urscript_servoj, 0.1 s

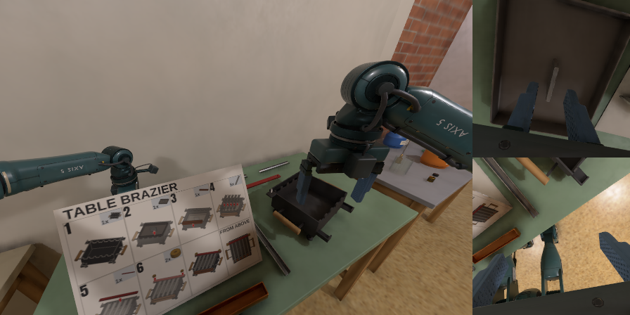R joints 95 51 -63 118 -71 115 -109, 359 -211 280, 0 0 -100, 0 -100 0, 110. L joints 100 46 -114 75 -79 76 -37, 544 325 77, -1 1 -100, -90 -45 1, 32. Torso joints 352. Base. Camera 120 -5 507, 88 -5 -48, -5 -100 0
servoj([1.6654, 0.8977, -1.1067, 2.0575, -1.2432, 2.0094, -1.8941]) # right
rq_move(0) # right
servoj([1.7409, 0.7958, -1.9934, 1.3124, -1.3728, 1.3276, -0.6430]) # left
rq_move(181) # left
set_torso([0.352])
set_base([0.000, 0.000, 0.0000])

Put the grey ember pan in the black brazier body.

servoj([1.6666, 0.8974, -1.1062, 2.0568, -1.2420, 2.0103, -1.8937]) # right
servoj([1.7054, 0.7761, -2.0295, 1.2988, -1.3712, 1.2605, -0.6399]) # left
set_base([0.000, 0.000, 0.0001])
